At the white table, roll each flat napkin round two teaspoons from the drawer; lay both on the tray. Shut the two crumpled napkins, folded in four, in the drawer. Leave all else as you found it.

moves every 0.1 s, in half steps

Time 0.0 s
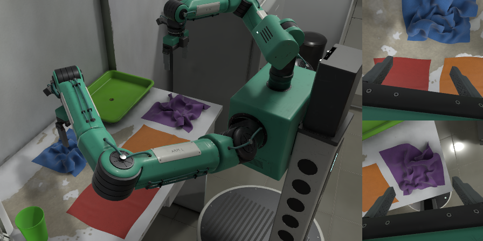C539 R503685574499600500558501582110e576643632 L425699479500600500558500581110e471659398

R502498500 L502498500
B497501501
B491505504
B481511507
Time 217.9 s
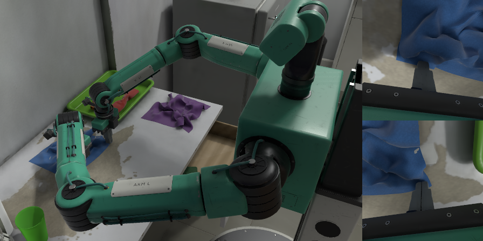C539 R439736512500600500541500591000e518650553 L421737475500600500542500591000e451672387

R518494505 L516502488
R520496504 L516502488
R520498504 L516502486
R522498505 L516502486
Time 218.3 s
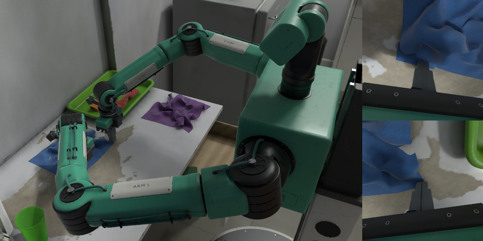C539 R442736513500600500541500591000e520649556 L424737473500600500542500591000e451671383

R525498506 L515502489
R527498505e510494513 L515502489
R529500506e510492513 L514502487
R529498506 L514502487
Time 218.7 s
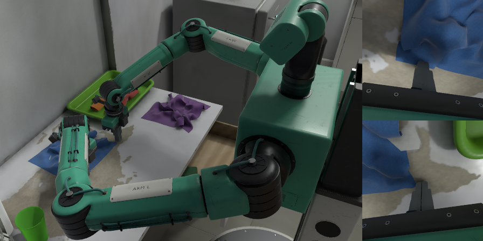C539 R448736515500600500541500591000e523647560 L427737470500600500542500591000e451671381

R520498504 L511502490
hold
hold
L502502499
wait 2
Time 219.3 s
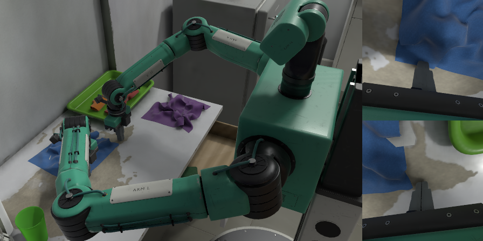C539 R450736515500600500541500591000e524646561 L428737470500600500542500591000e451671379

R501488497 L502494499
R499478494500500500510 L502486499500500500510
R498476490 L500480496
R498482486500500500518 L498478492500500500521
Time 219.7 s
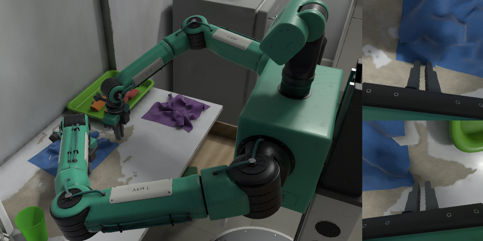C539 R450733514500600500541500591010e524644561 L428735470500600500542500591010e451670379

R496488478 L495480485
R495490471500500500510 L494482478500500500510
R492492464 L493482470
R493494461 L492484468
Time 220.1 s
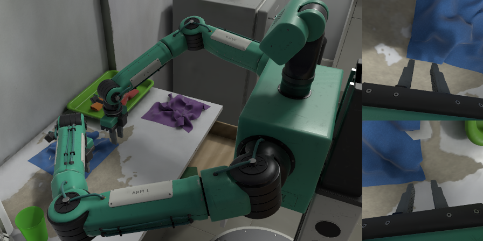C539 R448731509500600500541500591031e521644558 L426731465500600500542500591031e451668375

R496496473 L494490478
hold
hold
hold
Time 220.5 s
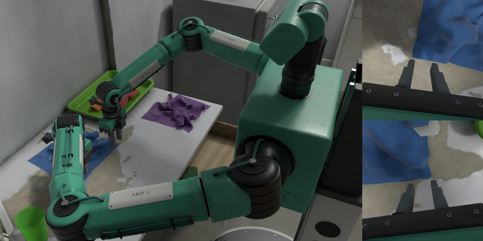C539 R448730505500600500541500591031e520644556 L425730463500600500542500591031e451668373

R494510501 L495510504
R486522502 L493520508
R484526503 L491524509
R488522503 L493520508
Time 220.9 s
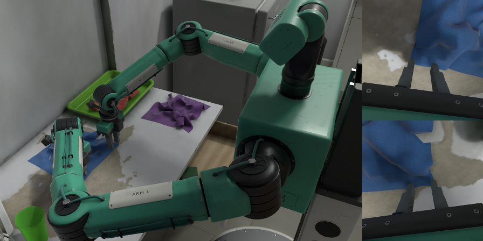C539 R445735506501600500541500591031e518647554 L423734464500600500542500591031e451670375

R494514501 L495514504
R496510502 L499510503
R499508503 L498508501
R501506502 L500506500
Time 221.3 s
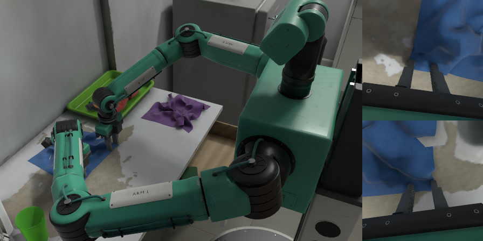C539 R443737506500600500541500591031e517649553 L422737465500600500542500591031e451671376

L500502500
hold
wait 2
R500504500500500500496 L503502501500500500496
R499504498 L503502503
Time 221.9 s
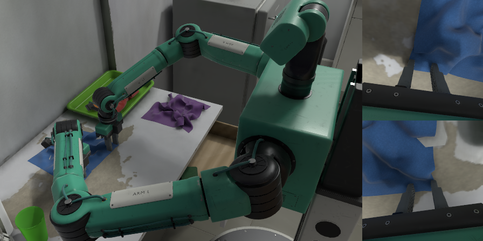C539 R443737506500600500541500591027e517649553 L422737465500600500542500591027e451671376

R501504497502500499496 L504502505500500500496
R502504495 L504502505
R502504495500500500496 L504502505498500501496
R500504496 L504502505
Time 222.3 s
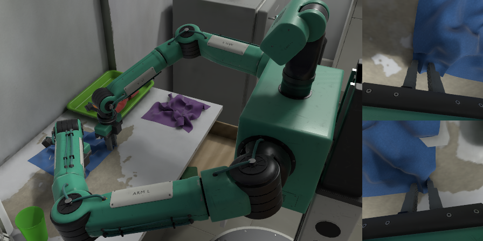C539 R443737505500600500541500591019e517649552 L423737466500600500541500591019e451671377

R501504497500500500496 L504502505500500500496
R500504496 L504502505
R502504495500500500496 L503502503500500500496
R502504495 L504502505
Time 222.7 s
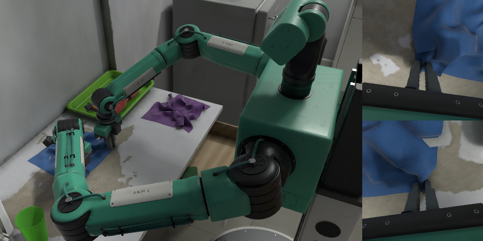C539 R442737504500600500541500591011e517649552 L423737466500600500541500591011e451671377

R502504495500500500497 L504502505500500500497
R502504495 L504502505
R502504495499500498497 L503502503500500500497
hold
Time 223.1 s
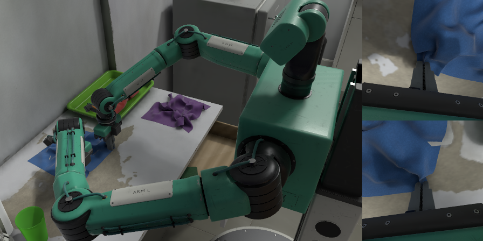C539 R442737504500600500541500591002e516649551 L423737467500600500542500591002e451672378

R502504499
hold
L502500499
R504496500500500500505 L502492499500500500505
R504486500 L504482498e496488502
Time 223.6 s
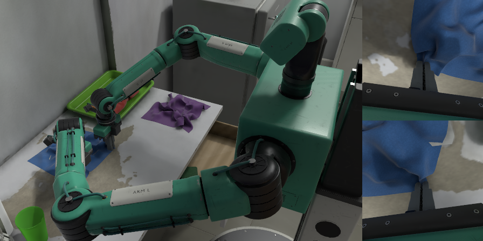C539 R442737503500600499541500591002e516649551 L423737467500600500542500591002e451671378

R506476499 L503474497
R508470498e499478498 L505470496
R507468501e500480500 L506468495
R507468501 L506468493
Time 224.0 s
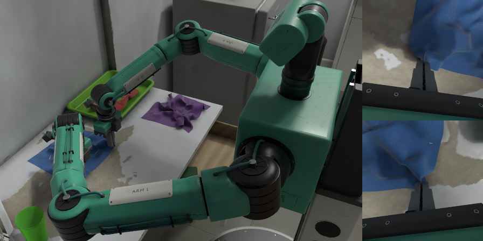C539 R443731503500600500541500591002e517645552 L424731466500600500542500591002e451668376

R509468500 L506466493
R510466502 L509466491
R510462502 L511464490
R512460501 L510462489
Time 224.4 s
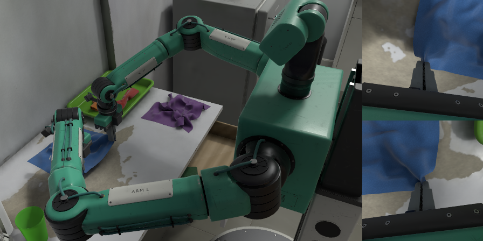C539 R445725504500600500541500591002e519641554 L425724464500600500542500591002e450665374

R512458501 L513458490
R511462504 L512460488
R508476503 L509474491
hold
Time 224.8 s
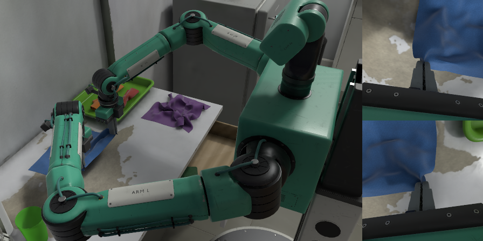C539 R446717504500600499541500591002e521637556 L427717462500600500541500591002e450662371

hold
hold
L503498501
R503488501 L503488503
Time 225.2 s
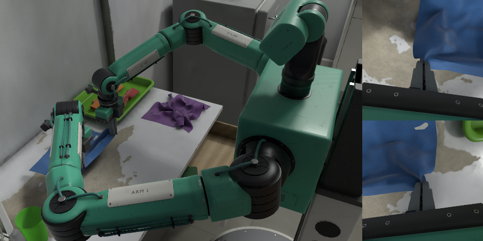C539 R446717504500600499541500591002e521637556 L427717462500600500542500591002e450662371

R501464506 L501466506
R501444511 L498444510
R499436512 L496434511e496466515
R498436510 L498436510
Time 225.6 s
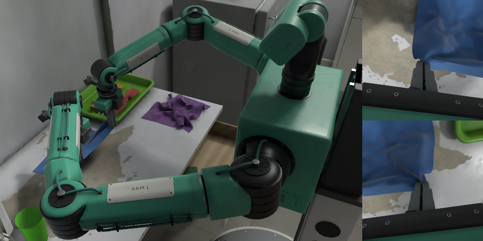C539 R446710506500600500541500591002e522633557 L427709464500600500542500591002e450658373

R498440510e502472495 L497438508
R496440511 L495440509
R495440509 L494442507
R494442507 L494444505
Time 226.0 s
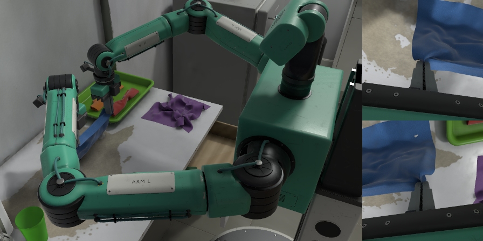C539 R445697508500600500541500591002e524627557 L425697466500600500541500591002e449651376

R494446505 L494444505
R494446505 L493444503
R494446505 L493446503
R494446505 L494446505
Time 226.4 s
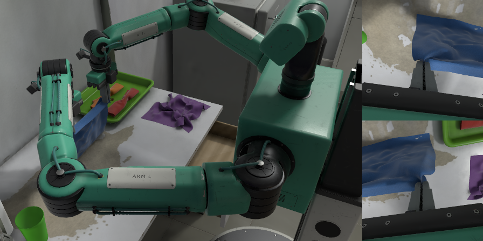C539 R443684509500600500541500591002e524622556 L423684467500600500542500591002e449646378

R491446504 L492446506e501470522
R491450504 L491450504e502470519
R491452504 L490450502
R492450506e493478481 L491450504
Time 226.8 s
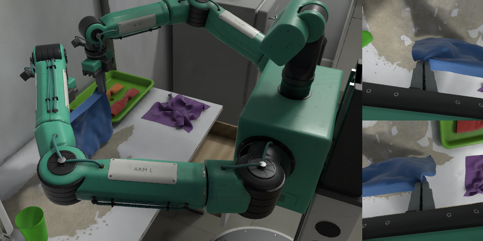C539 R440674510500600500541500591002e524619553 L421674468500600500541500591002e449640381

R492450506 L492452506e506460517
R494460505 L493460503e507454515
R497478503 L496476502
hold
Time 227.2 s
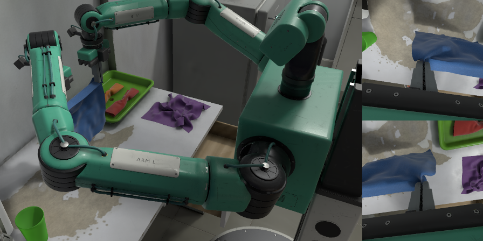C539 R439666511500600500541500591002e524615551 L419666468500600500542500591002e451633383

L502498499
hold
L504498498
hold
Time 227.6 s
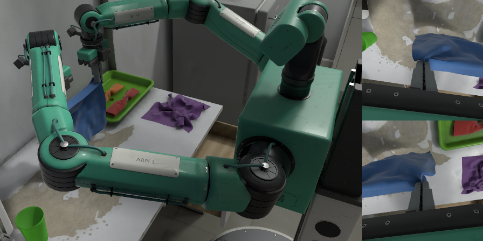C539 R439666511500600500541500591002e524615551 L419666468500600500542500591002e451633383

hold
hold
R531498486 L533500485
R560500472 L562502471
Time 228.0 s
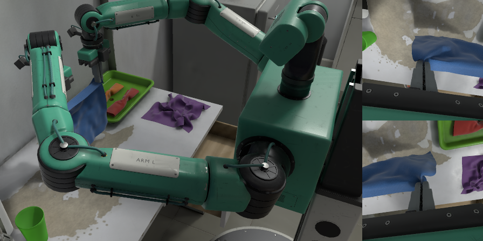C539 R440667510500600500541500591002e525614552 L421666468500600500542500591002e450633381

R574500466 L574500464e501502449
R573500466 L571500467e506482451
R567504469 L565502470e507482457
R562506471 L564506471e505494467
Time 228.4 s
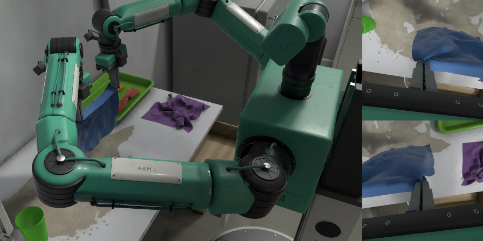C539 R455667504500600500541500591002e531612558 L435667461499600500542500591002e452631370

R558504473 L560506472
R558504473 L558506473
R554506475 L555506477
R551506476 L552506478
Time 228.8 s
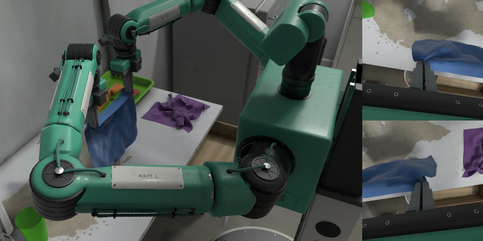C539 R467669498500600500541500591002e536611562 L447669455499600500542500591002e452632364

R548506480e511492506 L547506478
R544508482 L544506480
R538508482 L541506483
R534508484 L534508484
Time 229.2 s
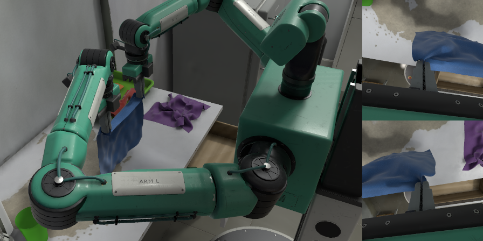C539 R476671494500600500541500591002e538609564 L456670451500600500542500591002e453633360

R531508486 L531508486
R527508487 L527508487
R526510490 L524510491e501502493
R523510492 L522510490e502500495
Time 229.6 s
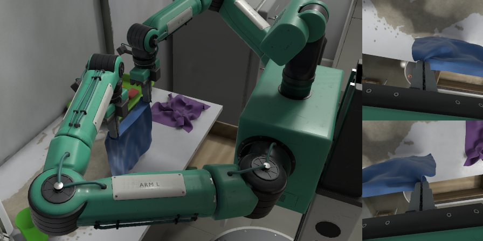C539 R481673492500600500541500591002e540609565 L462673449500600500541500591002e454633357

R520512491 L520510491e501502493
R520512491 L520512491
R518514492 L519514493
R515514495 L515514495
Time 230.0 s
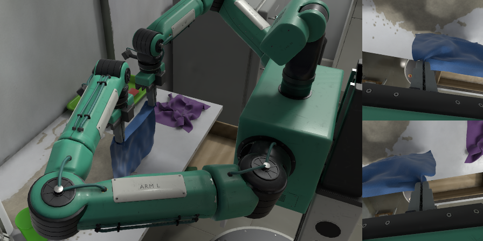C539 R485675490500600499541500591002e540610565 L465675447500600500541500591002e454634356

R512514497 L509514496
R505514497 L507516497
R502514499 L504514498
R500514500 L501514502
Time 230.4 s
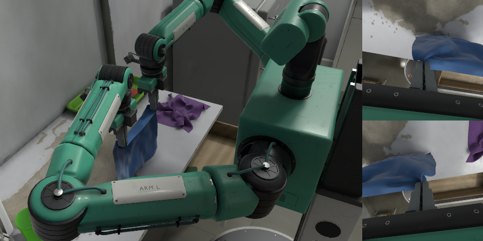C539 R486679490500600499541500591002e539611566 L467679446500600500542500591002e454636355

R499514503 L497512503
R497514503 L495512504
R494514505e494504496 L493514503
R491514504 L493516503
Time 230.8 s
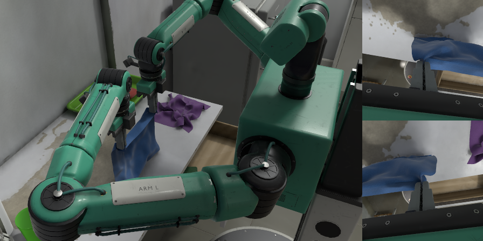C539 R485682490501600499541500591002e538613566 L465682447500600500542500591002e453637355

R491516504 L491518504
R489520505501500502500 L489520505
R486522509 L486520509
R485522509 L485522509
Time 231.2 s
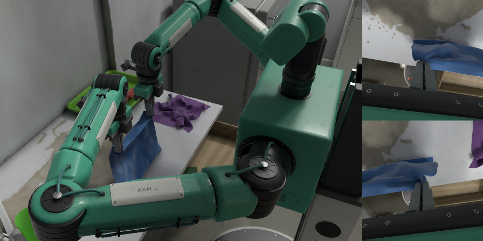C539 R482687491500600500541500591002e537615565 L463686448500600500542500591002e453640356

R483524510 L483524510
R481526511 L480526509
R477528513 L476526511
R475528512 L475528512
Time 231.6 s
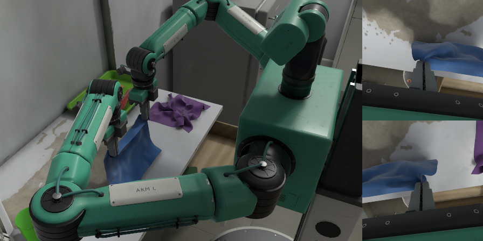C539 R477692494500600500541500591002e535619565 L458692451500600500542500591002e452643358

R471528513 L473530513
R470532516 L469530514e497508517
R468534517e483522492 L468532517e495512518
R468534517e482520491 L466532518e493516519
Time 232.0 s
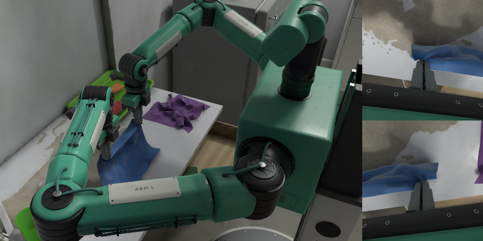C539 R471699497500600500541500591002e532623564 L451699454500600500542500591002e451645360

R465534519 L464536517e495528522
R463538519 L462538518e494534520
R459538521 L459538521
R457540522 L456540520
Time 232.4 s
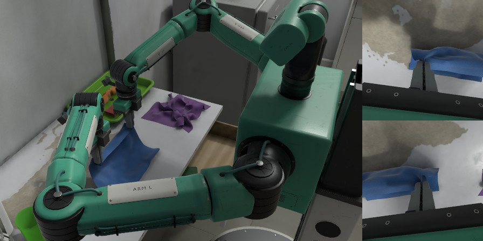C539 R462707501500600500541500591002e528628563 L443707458500600500542500591002e450651364

R455542523 L455542521
R457540522 L458540519
R474524514 L473524513
hold
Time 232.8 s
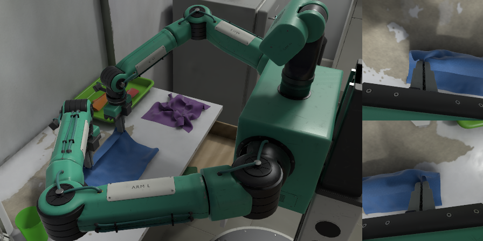C539 R454715504500600500541500591002e525635560 L434715461501600500541500591002e450655369

hold
hold
hold
hold
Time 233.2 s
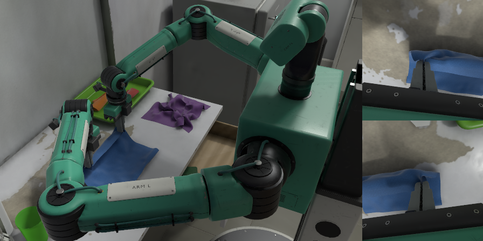C539 R453715505500600500541500591002e525634560 L434715461500600500542500591002e450655369

R500500500 L501498502
L501498502
L500498500
hold
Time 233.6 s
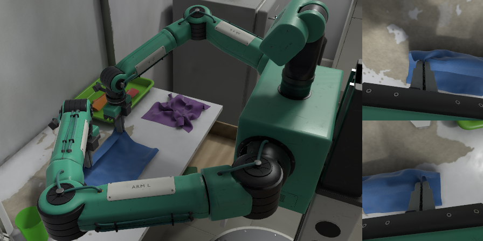C539 R453715505500600500541500591002e524635560 L434715462500600500542500591002e450655369

hold
hold
R510494498 L508494498
R520490495 L514490496
R525488493 L519488493
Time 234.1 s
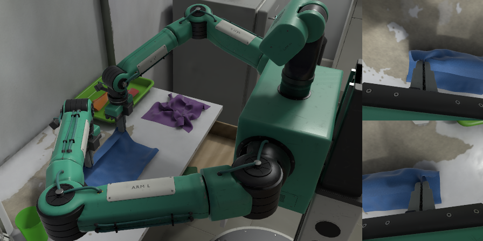C539 R455714504500600500541500591002e525634561 L435714461500600500542500591002e450655369

R526492490 L522490494
R528496489 L523494492
R528498489 L524498491
R532502488e503494503 L529502487
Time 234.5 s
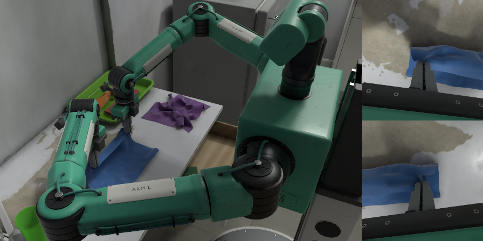C539 R460714502500600500541500591002e527633563 L439713460500600500542500591002e450655367

R534506484 L533508485
R538512482 L538514482
R540520481 L540520481
R538524482 L538522482
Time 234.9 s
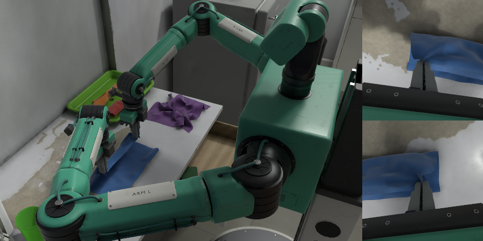C539 R469717498500600500541500591002e528632564 L447717456500600500541500591002e451656363

R536524483 L536522483e503510492
R534524487 L533524485e502506490
R530524488 L529526487
R525528488 L525528488
